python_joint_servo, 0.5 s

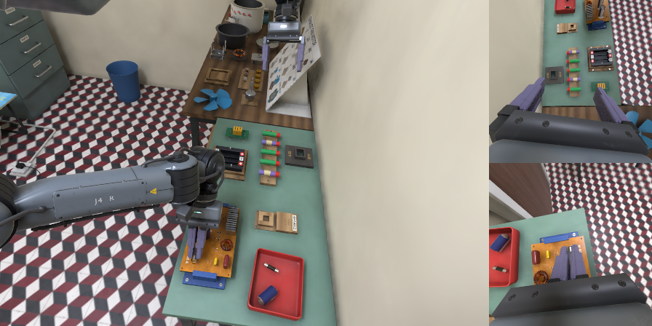R joints -12 33 -29 107 -24 -102 -27, 270 -330 61, -4 -56 -83, -100 8 0, 8. L joints 80 57 -98 105 -49 13 -151, 469 172 275, 3 -57 -82, -94 26 -22, 94. Torso joints 586. Base. Camera 331 -593 661, 6 68 -74, 100 2 10
right.servo_j([-0.212, 0.575, -0.503, 1.870, -0.419, -1.789, -0.477])
right.gripper.move(0.008)
left.servo_j([1.399, 0.994, -1.707, 1.839, -0.854, 0.222, -2.635])
left.gripper.move(0.094)
torso.move(0.586)
base.move(0.000, 0.000, 0.000)

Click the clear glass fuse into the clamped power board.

right.servo_j([-0.188, 0.581, -0.542, 1.823, -0.419, -1.755, -0.447])
right.gripper.move(0.000)
left.servo_j([1.400, 0.996, -1.707, 1.839, -0.855, 0.223, -2.635])
